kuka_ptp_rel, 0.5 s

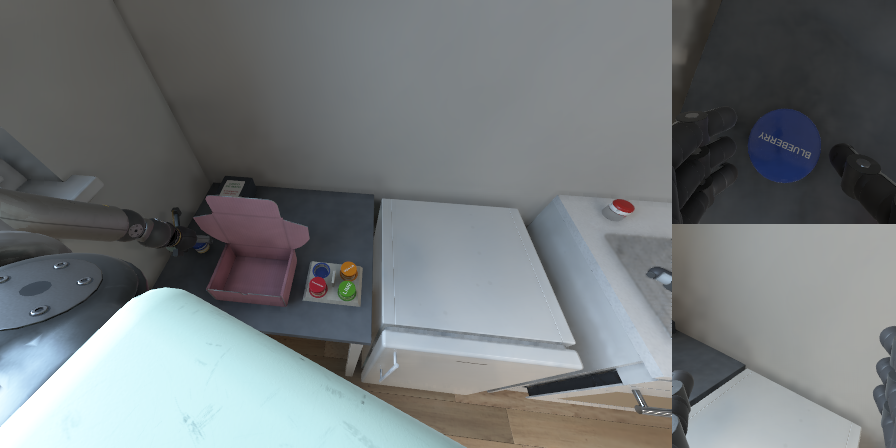R joints -21 59 36 112 -43 32 136, 531 -364 465, 66 74 -7, 73 -63 24, 126, tips 0 -75 145, 23 74 147, 0 74 147, -23 74 147. L joints 63 91 -121 89 -7 -13 -152, 355 685 42, 40 25 -88, 54 -84 0, 66, tips 0 42 145, 23 -41 147, 0 -42 147, -23 -41 147. Torso joints 915. Base. Head 26 52. Camera 121 34 785, 55 27 -79, 44 -90 0

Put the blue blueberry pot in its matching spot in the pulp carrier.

R: PTP_REL {A1 0.05, A2 0.03, A3 -0.07, A4 -0.01, A5 0.03, A6 -0.03, A7 0.02}
L: PTP_REL {A1 -0.87, A2 -1.88, A3 -0.51, A4 -2.12, A5 1.10, A6 0.63, A7 1.00}
